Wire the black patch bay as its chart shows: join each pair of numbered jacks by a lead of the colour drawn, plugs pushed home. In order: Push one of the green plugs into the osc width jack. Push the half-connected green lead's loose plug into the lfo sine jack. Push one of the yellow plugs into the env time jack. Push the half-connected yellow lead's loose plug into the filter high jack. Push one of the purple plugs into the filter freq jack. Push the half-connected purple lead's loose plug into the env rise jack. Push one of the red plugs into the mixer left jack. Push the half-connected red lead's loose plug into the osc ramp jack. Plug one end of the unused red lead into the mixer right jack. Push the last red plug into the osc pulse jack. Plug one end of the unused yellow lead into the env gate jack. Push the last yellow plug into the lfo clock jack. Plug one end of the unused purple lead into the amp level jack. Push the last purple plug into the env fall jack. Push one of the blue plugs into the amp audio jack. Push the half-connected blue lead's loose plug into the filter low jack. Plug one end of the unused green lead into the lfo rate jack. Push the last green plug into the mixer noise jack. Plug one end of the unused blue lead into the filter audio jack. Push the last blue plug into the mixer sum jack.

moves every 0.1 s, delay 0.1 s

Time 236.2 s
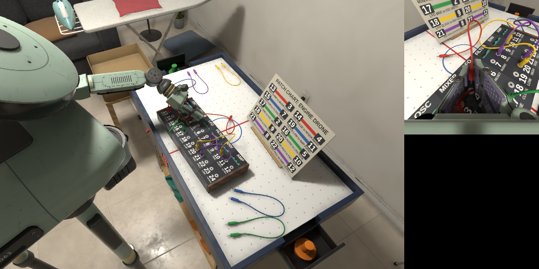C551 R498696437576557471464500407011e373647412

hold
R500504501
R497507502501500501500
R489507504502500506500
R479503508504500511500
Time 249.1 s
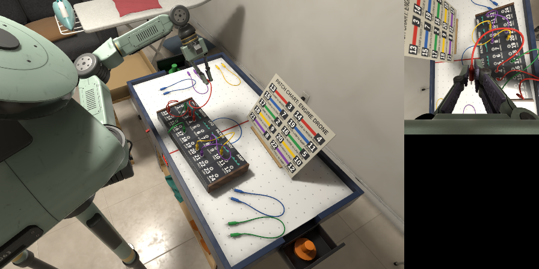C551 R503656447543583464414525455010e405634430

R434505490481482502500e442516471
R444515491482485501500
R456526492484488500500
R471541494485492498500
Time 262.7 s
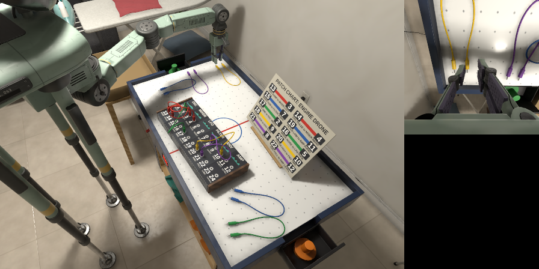C551 R523702547500600499413499451026e441644506

R503506502
hold
hold
hold
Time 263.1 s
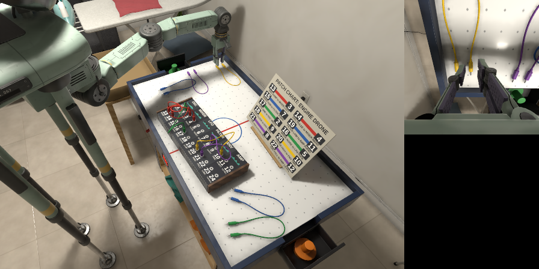C551 R524705548500600500412500452026e445646504

R500507502
R500515503
R500523503500499500500
R500524503
R500519502
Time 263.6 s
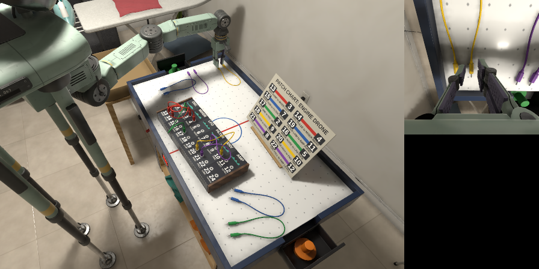C551 R524710549500600500413500451026e445648504

R500513500
R500507500
hold
hold
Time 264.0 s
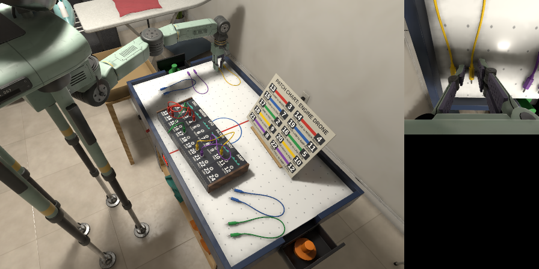C551 R524716549500600500413500451026e446651504

R500500500500500500482
hold
hold
hold
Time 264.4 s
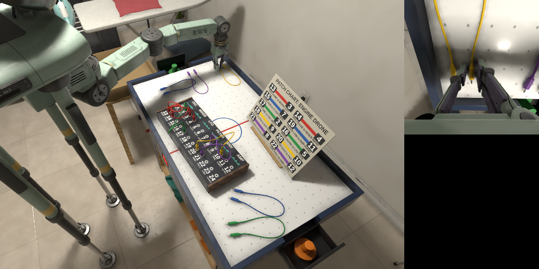C551 R524716549500600500413500451020e446651504

hold
hold
hold
R500500500500500499497
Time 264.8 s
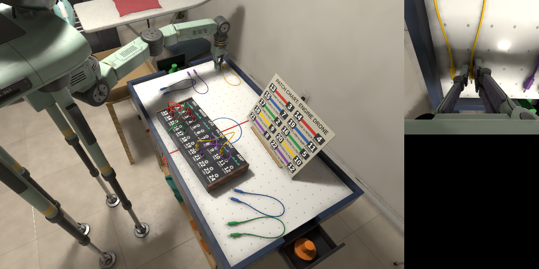C551 R524716549500600500413500451011e446651504

R500500500500500499497
R500500500500500500497
R500500500500500500497
R500500500500500500497
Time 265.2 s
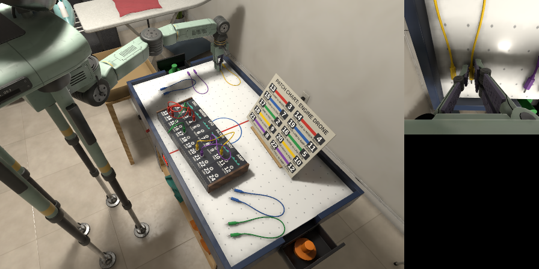C551 R524716549500600500413500451011e445651505

R500500500500500500497
R500500500500500500497
R500500500500500500497
R500500500500500500497
R500498500500500500497
R500492500500500500497
